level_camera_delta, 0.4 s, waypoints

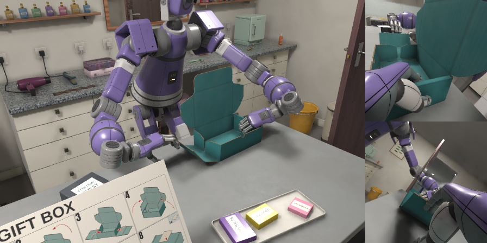R -74 566 905, 53 76 37, 62 -65 44, 62, tips 15 9 124, 21 85 126, 4 87 125, -13 86 122. L 260 590 1149, -34 76 56, 88 4 48, 3, tips 17 -49 121, 19 -68 125, 4 -67 124, -13 -65 121. Base. Camera 1467, -1 44 90, 100 3 0

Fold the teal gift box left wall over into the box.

R501507501500500501501t500499500i500501500m500499500r500500500 L500507502505499501497t505468478i500522492m501508498r500504499 B500500500
